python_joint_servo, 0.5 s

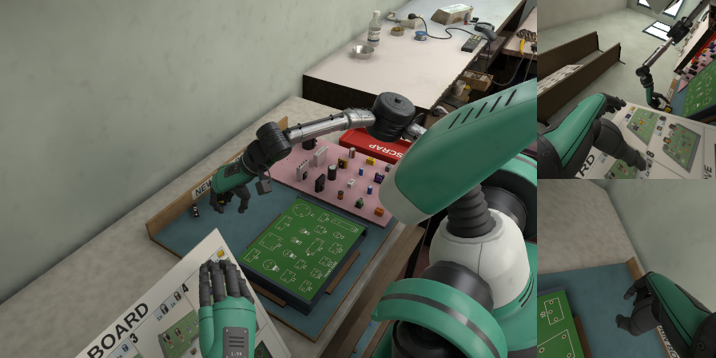R joints 127 13 -86 84 74 -72 38, 619 98 98, 8 -10 -99, 81 58 1, 18, tips 15 24 124, 15 70 125, 6 43 74, -10 40 66, -22 39 59. L joints 104 141 -68 129 6 52 79, 395 362 219, 74 -34 -59, -26 66 -71, 96, tips 15 12 123, 21 -106 124, 4 -106 125, -13 -107 122, -28 -104 102. Torso joints 65. Base. Camera 106 604 765, 48 -61 -63, -80 -60 -3
right.servo_j([2.217, 0.222, -1.501, 1.472, 1.299, -1.263, 0.655])
right.gripper.move(0.018)
right.move_thumb(0.015, 0.024, 0.124)
right.move_index(0.015, 0.070, 0.125)
right.move_middle(0.006, 0.043, 0.074)
right.move_ring(-0.010, 0.040, 0.066)
right.move_little(-0.022, 0.039, 0.059)
left.servo_j([1.818, 2.455, -1.187, 2.255, 0.109, 0.902, 1.374])
left.gripper.move(0.096)
left.move_thumb(0.015, 0.012, 0.123)
left.move_index(0.021, -0.106, 0.124)
left.move_middle(0.004, -0.106, 0.125)
left.move_ring(-0.013, -0.107, 0.122)
left.move_little(-0.028, -0.104, 0.102)
torso.move(0.065)
base.move(0.000, 0.000, 0.000)

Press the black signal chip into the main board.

right.servo_j([2.112, 0.036, -1.454, 0.937, 1.350, -1.080, 0.039])
right.move_middle(0.006, 0.043, 0.073)
right.move_little(-0.022, 0.039, 0.060)
left.servo_j([1.818, 2.455, -1.187, 2.254, 0.110, 0.903, 1.374])
